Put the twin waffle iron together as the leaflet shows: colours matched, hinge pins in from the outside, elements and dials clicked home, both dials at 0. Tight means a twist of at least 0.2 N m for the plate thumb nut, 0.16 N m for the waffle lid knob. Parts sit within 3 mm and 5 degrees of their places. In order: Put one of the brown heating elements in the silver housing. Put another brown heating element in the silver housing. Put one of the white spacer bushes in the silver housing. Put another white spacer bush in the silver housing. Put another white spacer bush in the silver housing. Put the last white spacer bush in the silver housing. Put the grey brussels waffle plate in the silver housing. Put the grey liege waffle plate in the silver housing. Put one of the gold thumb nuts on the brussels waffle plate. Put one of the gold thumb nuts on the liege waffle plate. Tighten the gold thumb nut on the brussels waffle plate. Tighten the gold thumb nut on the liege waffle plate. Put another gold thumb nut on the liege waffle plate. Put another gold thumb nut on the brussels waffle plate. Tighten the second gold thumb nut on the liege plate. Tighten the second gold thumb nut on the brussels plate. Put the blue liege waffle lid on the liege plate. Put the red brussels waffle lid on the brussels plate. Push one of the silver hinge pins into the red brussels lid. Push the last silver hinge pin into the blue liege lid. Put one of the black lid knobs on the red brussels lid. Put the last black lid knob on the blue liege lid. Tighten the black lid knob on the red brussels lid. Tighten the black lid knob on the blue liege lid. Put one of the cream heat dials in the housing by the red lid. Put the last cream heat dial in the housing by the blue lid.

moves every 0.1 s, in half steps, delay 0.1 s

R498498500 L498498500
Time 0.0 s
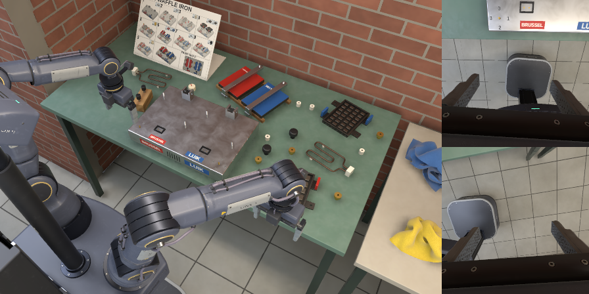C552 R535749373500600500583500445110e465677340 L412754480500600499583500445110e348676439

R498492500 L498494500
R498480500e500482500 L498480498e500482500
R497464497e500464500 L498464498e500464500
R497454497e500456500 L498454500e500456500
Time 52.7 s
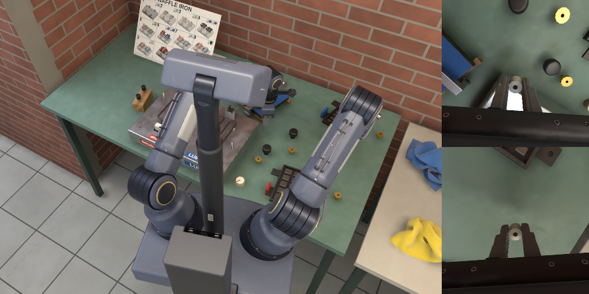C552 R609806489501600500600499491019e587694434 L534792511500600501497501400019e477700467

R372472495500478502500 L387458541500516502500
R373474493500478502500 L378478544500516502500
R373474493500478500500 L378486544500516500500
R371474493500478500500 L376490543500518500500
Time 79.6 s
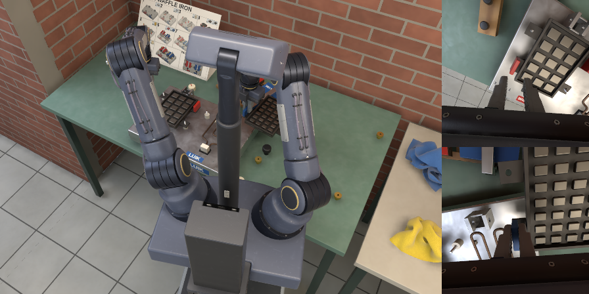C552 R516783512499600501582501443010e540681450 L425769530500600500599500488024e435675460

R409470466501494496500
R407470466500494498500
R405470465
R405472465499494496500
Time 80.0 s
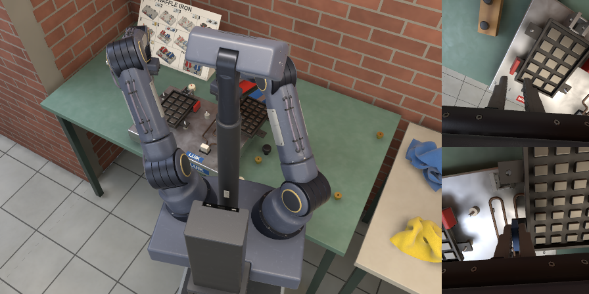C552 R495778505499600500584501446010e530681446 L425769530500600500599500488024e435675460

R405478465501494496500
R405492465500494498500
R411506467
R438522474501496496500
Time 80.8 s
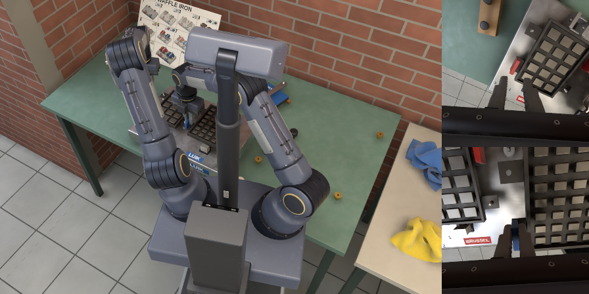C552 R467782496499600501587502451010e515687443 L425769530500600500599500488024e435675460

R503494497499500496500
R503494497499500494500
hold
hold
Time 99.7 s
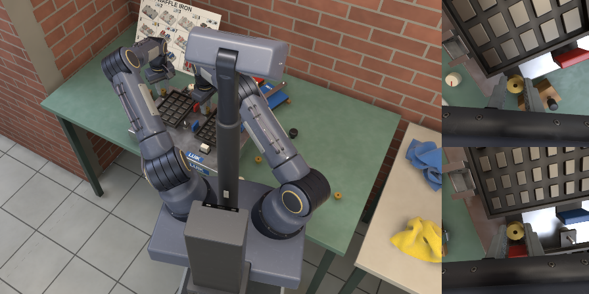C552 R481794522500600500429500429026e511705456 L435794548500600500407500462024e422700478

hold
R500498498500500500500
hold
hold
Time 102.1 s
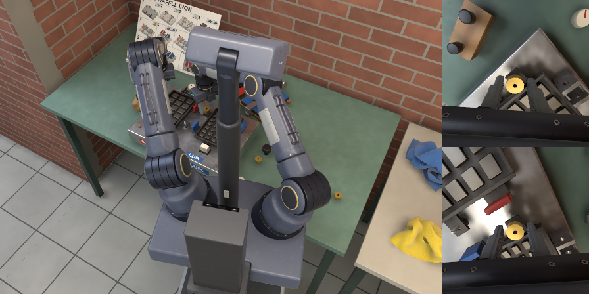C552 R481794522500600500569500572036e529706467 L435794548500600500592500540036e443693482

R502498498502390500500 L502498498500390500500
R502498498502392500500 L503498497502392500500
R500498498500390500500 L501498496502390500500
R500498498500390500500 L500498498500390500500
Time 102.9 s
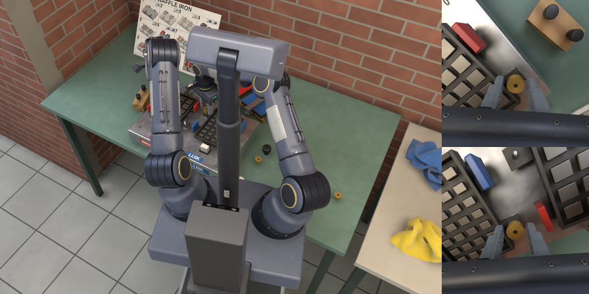C552 R482794522500600500422500563036e536711471 L435794548500600500454500589036e456694484

R500498498500398500464 L502498498500398498464
R501498496500436500500 L502496498502436500500
R501498496500476500500
L501498496500496500500
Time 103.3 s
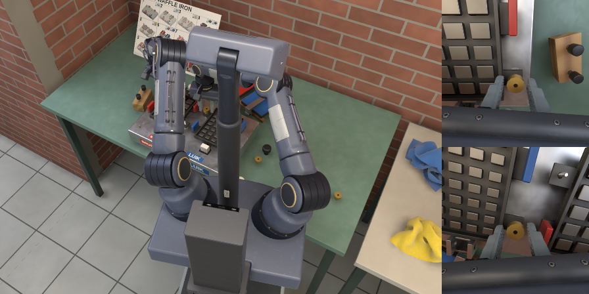C552 R481794522501600500402501518036e537712472 L435794548500600500417500556036e460695485

hold
hold
hold
hold
R502500498502550500500 L503498497500550500500
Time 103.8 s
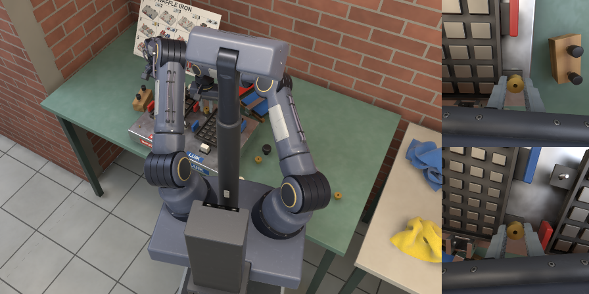C552 R481794522501600500402501518026e537712472 L435794548500600500417500555025e460695485

R502500498502600500500 L503498497500600502500
R502500498500616500500 L503498497498616500500
R502500498502616500500 L503498497498618500500
R503500497502616500500 L503500497500618500500
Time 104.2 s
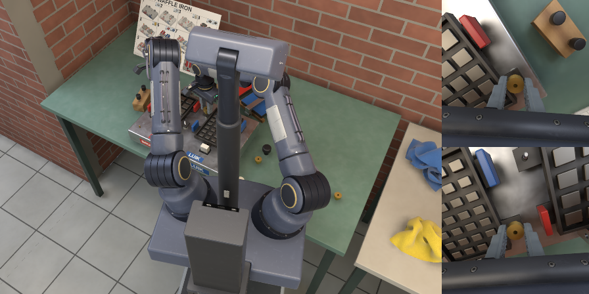C552 R481794522500600500444500583026e534710470 L435794548500600500481500598025e454693484

R503500497502620500500e489494494 L503500497498620500500
R503500497500620500500 L503500497498620500500
R503500497500620500500 L503500497500620500500
R503500497502618500500 L503500497500618502500
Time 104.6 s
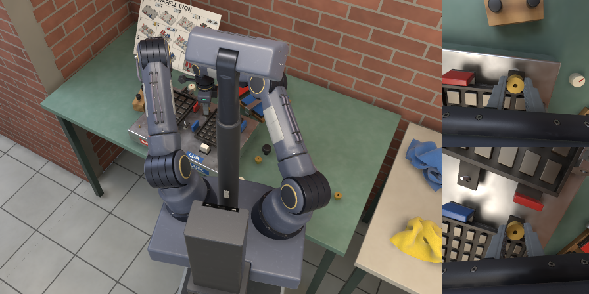C552 R481794522500600500530500596026e531708468 L435794548500600500565500576025e446693482

R503500497502618500500 L503500497498618502500
R503500497500620500500 L503500497498620502500
R503500497500620500500 L503500497498620500500
R503500497500618500500 L503500497500620500500
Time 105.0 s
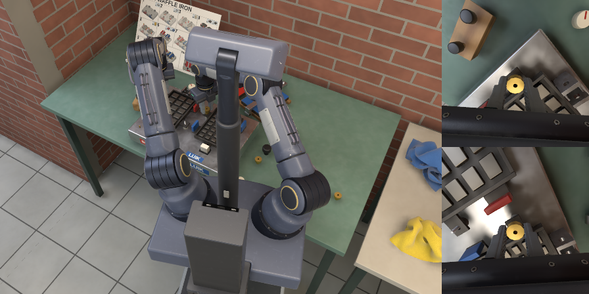C552 R481794522500600500593500537026e527705465 L435794548500600500600500498025e439693481

R501500496500616500500 L503500497500618502500
R501500496500618500500 L503500497500618502500
R501500496500618500500 L503500497500616500500
R501500496500618500500 L503500497500618500500
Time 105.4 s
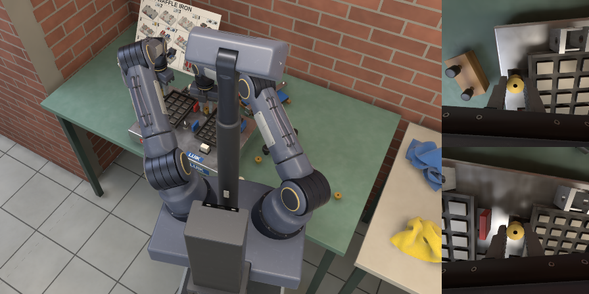C552 R481794522500600500588500452026e522704462 L435794548500600500562500422025e433695480

R500500498500618500500 L503500497500618500500
R502500498500618500500 L503500497500618500500
R502500498500618500500 L503500497500618500500
R502500498500618500500 L502500498500618502500
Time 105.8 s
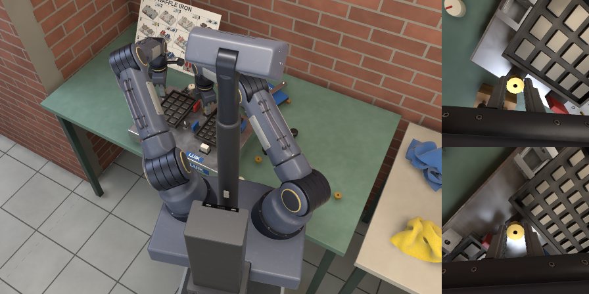C552 R481794522500600500519500402026e517704459 L435794548500600500479500402025e428697479

R502500498500618500500 L502500498500618502500
R502500498500620500500 L502500498500620500500
R502500498500612500510 L502500498498612500511
R500500498500570500500 L502500498500570500500
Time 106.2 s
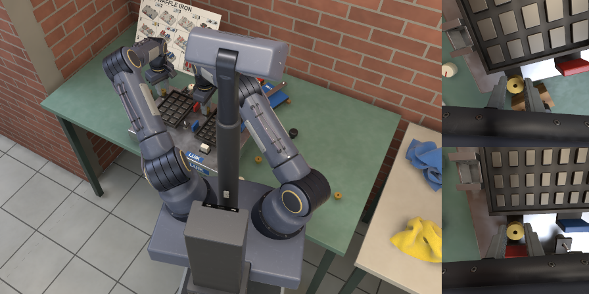C552 R481794522500600500438500422026e513705457 L435794548500600500412500452025e423700479

R500500498500524500500 L502500498500526500500
hold
hold
R503498497
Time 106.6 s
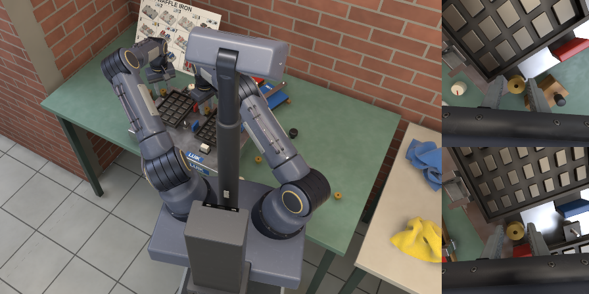C552 R481794522500600500429500429036e512706456 L435794548500600500407500463036e422701479

hold
hold
hold
R500498498500452500500 L503498497500450500500
R501498496500402500500 L503498497500400500500
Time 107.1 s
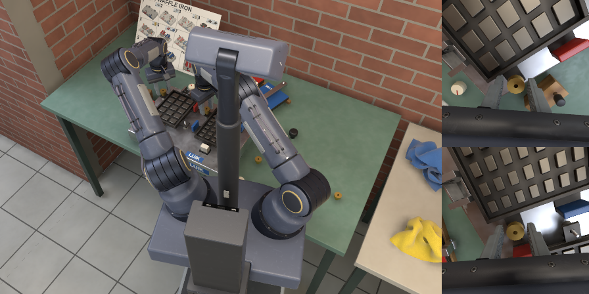C552 R481794522500600500432500426036e513705457 L435794548500600500409500459036e423700479

R503498497502382500500 L500496498502382500500
R503498497502380500500 L500496498502382500500
R501498496500380500500 L500496498500380500500
R501498496500382500500 L500498498500380500500
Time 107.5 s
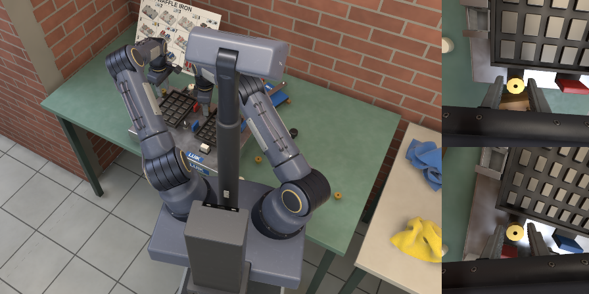C552 R481794522500600500513500401036e517704459 L435794548500600500472500404036e428697480

R502498498500382500500 L502498498500382500500
R503498497500380500500 L503498497500380500500
R503498497500380500500 L501498496502380500500
R500498498500382500500 L501498496502384500500
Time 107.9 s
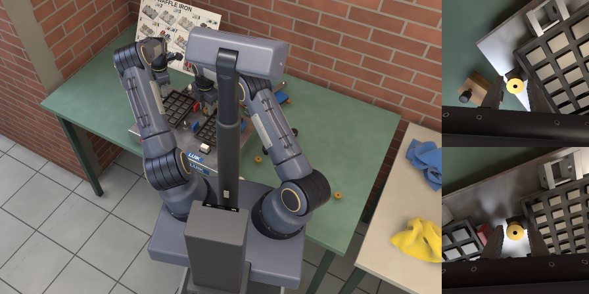C552 R481794522500600500585500448036e523704462 L435794548500600500558500419036e434695480

R502498498500384498500 L500496498500384498500
R502498498500382498500 L500498498500380498500
R503498497500380500500 L502498498500380500500
R502498498500380500500 L503498497500382500500
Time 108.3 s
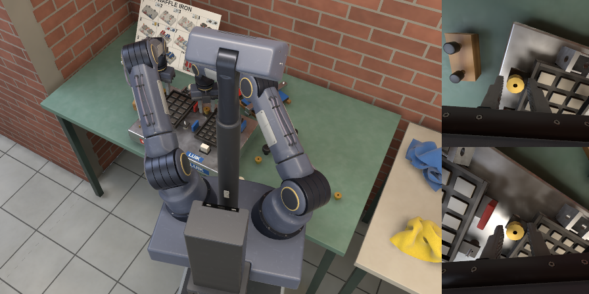C552 R481794522500600500595499532036e527705465 L435794548500600500600500492036e440693481

R502498498500380500500 L503496497500380500500
R502500498500380500500 L501496496502380500500
R503498497500380500500 L500498498502380500500
R503498497500382500500 L500498498500380498500
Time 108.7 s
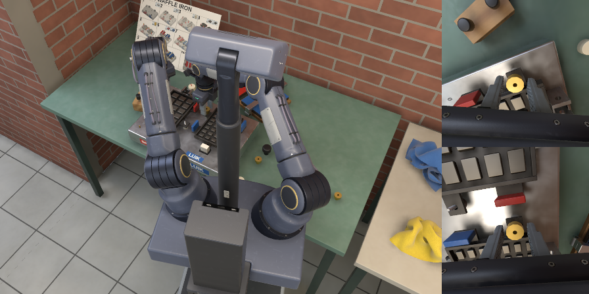C552 R482794522500600500535500594036e532707468 L435794548500600500569500572036e447693482

R500498498500380500500 L500498498500380498500
R500500500500380500500 L500498498502380500500
R500500498500382500500 L503498497500382500500
R502500498502380500500 L503498497500380500500
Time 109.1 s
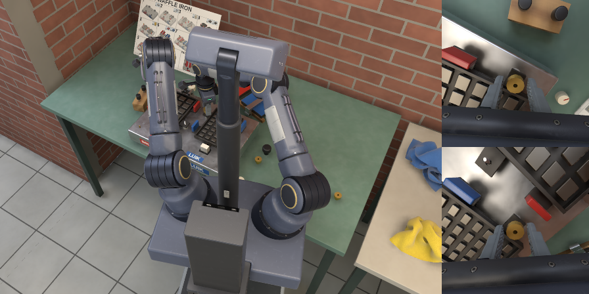C552 R481794522500600500450500586036e535710470 L435794548500600500487500599036e454693484

R500498498502380500500 L500496498502380500500
R501498496500390498464 L500496498502390500464
R501498496500430498500 L500498498500430500500
R500498498500474500500 L500498498500474500500
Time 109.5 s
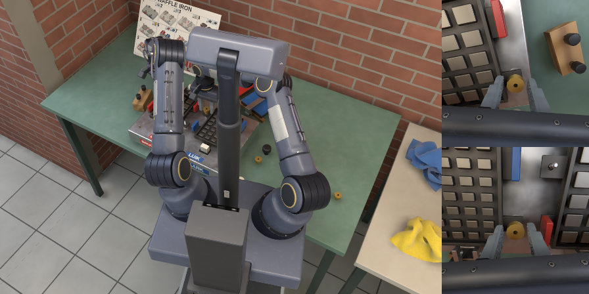C552 R481794522501600500403501522035e537712472 L435794548500600500419500558036e460695485

hold
hold
hold
hold
hold
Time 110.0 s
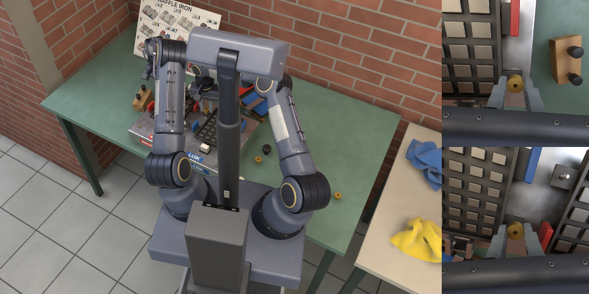C552 R481794522501600500402501518025e537712472 L435794548500600500416500555026e460695485

R502498498502548500500 L502498498500550500500
R502498498502598500500e495496497 L503498497500598500500
R503498497500616500500 L503498497500616500500
R503498497502616500500 L503498497500616500500
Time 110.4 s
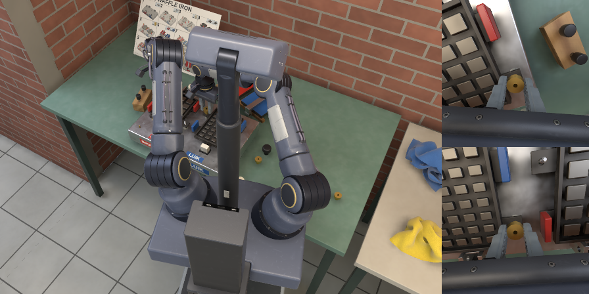C552 R481794522500600500428500569024e536711471 L435794548500600500460500592026e455694484

R503498497502616500500 L503498497500616500500
R503498497502620502500 L503498497500620500500
R503498497502620502500 L503498497500620502500
R503498497500618500500 L503498497500618502500
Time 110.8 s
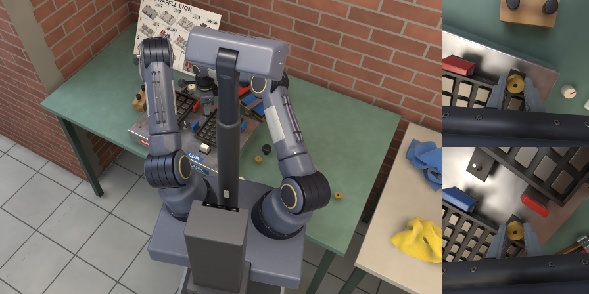C552 R482794522500600500507500600024e533708469 L435794548500600500545500589026e448693482

R503498497500616500500 L503498497498616500500
R501498496500616500500 L503498497498616500500
R500498498500618500500 L503498497500618502500
R500498498500618500500 L503498497500618502500
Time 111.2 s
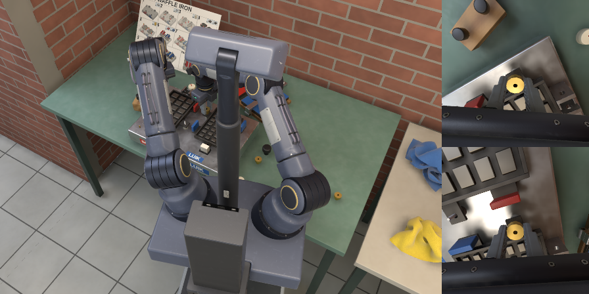C552 R481794522500600500581500558024e528706466 L435794548500600501598500522026e441693481

R502498498502618500500 L503498497498618502500
R502498498502618500500 L503498497498618502500
R502498498500620500500 L503498497500620502500
R502498498502618500500 L503498497500618502500
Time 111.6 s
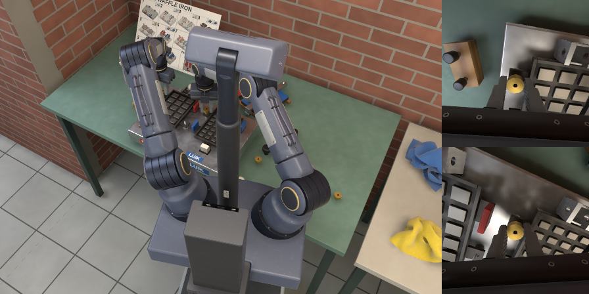C552 R481794522500600500597500474024e524705463 L435794548500600500579500439026e435694480

R502498498502620500500 L503498497500618502500
R502500498502618500500 L503498497500618502500
R502500498502618500500 L503498497500618502500
R502500498502618500500 L503498497500618500500
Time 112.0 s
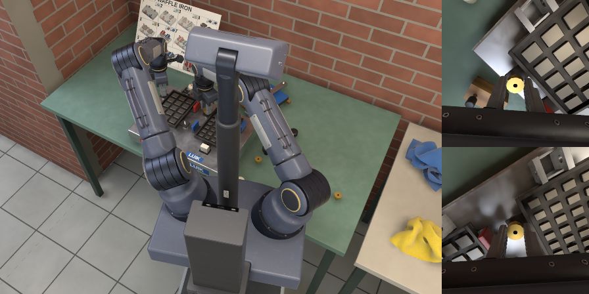C552 R481794522500600500540500408024e518704460 L435794548500600500502500400026e429696480

R502500498502616500500 L502498498500616500500
R502500498502618500500 L502498498500618500500
R502500498502616500500 L502498498500616500500
R502500498502610500512 L502498498500610502510
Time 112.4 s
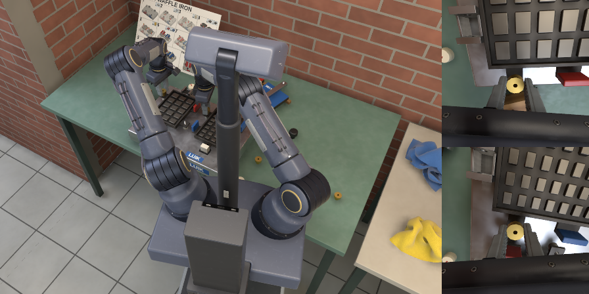C552 R481795522500600500456500410024e514705457 L435794548500600500425500434026e424699479

R502500498502570500500 L502498498500570502500
R503498497502524500500 L502498498500524500500
hold
hold
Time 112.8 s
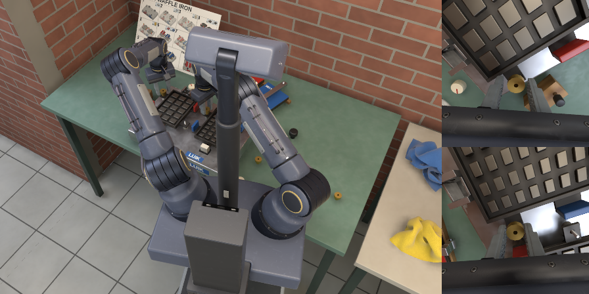C552 R482795522500600500430500429036e512705456 L435794548500600500408500461036e422700479

R500498498
hold
hold
R500498498500452500500 L503498497500452500500
R500498498500402500500 L503498497500404500500
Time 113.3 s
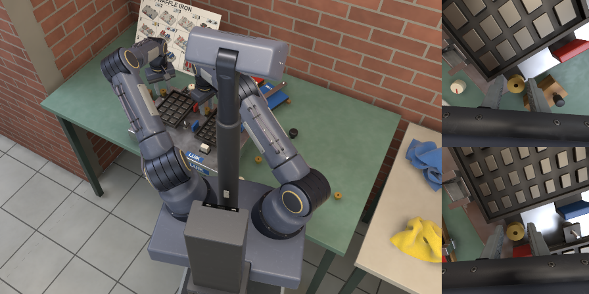C552 R481795522500600500433500426036e512705456 L435794548500600500409500458036e423700479

R503498497500382500500 L500498498500382500500
R501498496500384500500 L500498498500384500500
R501498496500384500500 L500496498502384500500
R500498498500384500500 L500496498502384500500
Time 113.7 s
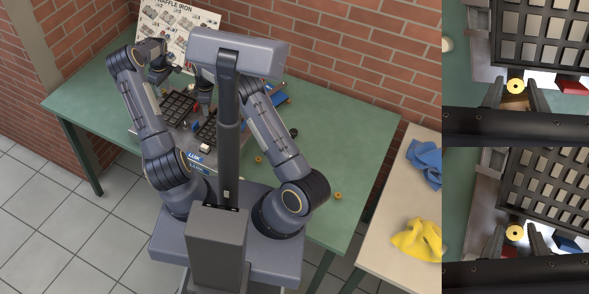C552 R481795522500600500514500401036e517704459 L435794548500600500473500404036e428697480

R503498497500384500500 L503498497500384498500
R503498497500382500500 L503498497500382498500
R503498497500382500500 L500498498500382500500
R502498498500384500500 L500498498500384500500
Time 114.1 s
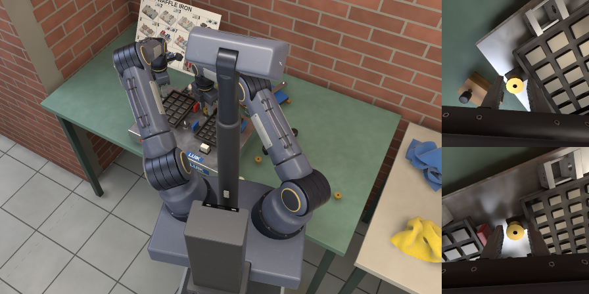C552 R481795522500600500584500446036e522704462 L435794548500600500556500417036e434695480

R502498498500382500500 L500498498500382500500
R502498498500382498500 L503498497500380500500
R501498496500382500500 L503498497500382500500
R501498496500384500500 L501498496502384500500
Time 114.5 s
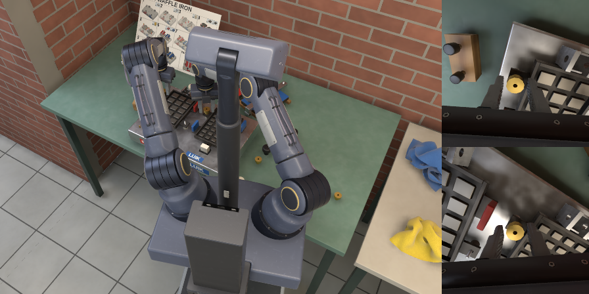C552 R481795522500600500595500531036e527706465 L435794548500600500600500491036e440694482

R502498498500384500500 L500498498502384500500
R502498498500384500500 L500498498500384498500
R502500498500384500500 L500498498500384498500
R502500498500384500500 L503498497500386500500
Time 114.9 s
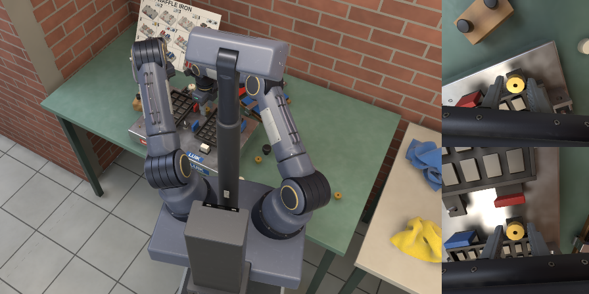C552 R481794522500600500538500593036e531708468 L435794548500600500571500571036e446693483

R500498498500384500500 L503496497500384500500
R502498498500384500500 L500496498502382500500
R501498496502382500500 L500498498502382500500
R500500498502382500500 L503498497500382500500
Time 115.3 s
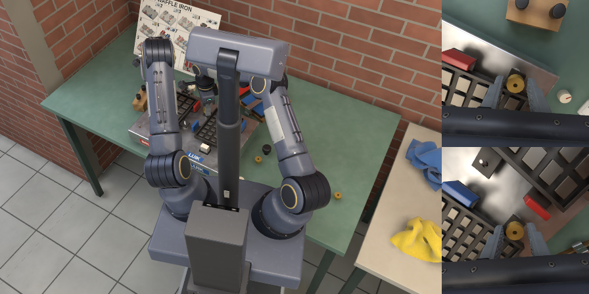C552 R481795522500600500453500589036e535710470 L435794548500600500491500600036e454693484

R500498498500382500500 L503498497500384500500
R500498498500390500464e516522514 L500498498502390500464
R502498498500430500500 L500498498502430500500
R503500497500476500500 L500498498500476500500
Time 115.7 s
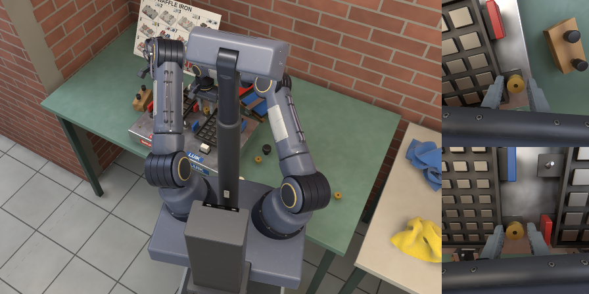C552 R481795522500600500404500527036e537713472 L435794548500600500422500562036e460695485

hold
hold
hold
hold
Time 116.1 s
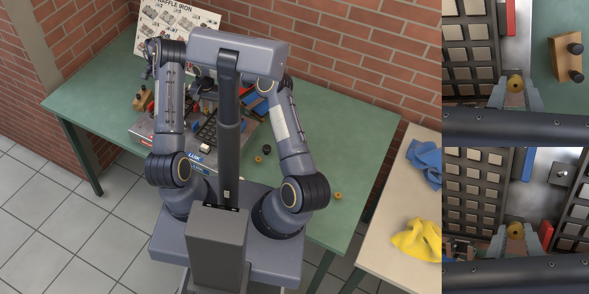C552 R481795522500600500403500523026e538713472 L435794548500600500419500559025e460695485

hold
R501498496500548500500 L501498496500550500500
R501498496500598500500 L503498497500598500500
R501498496500616500500 L503498497500616500500
R501498496500620500500 L503498497500620500500
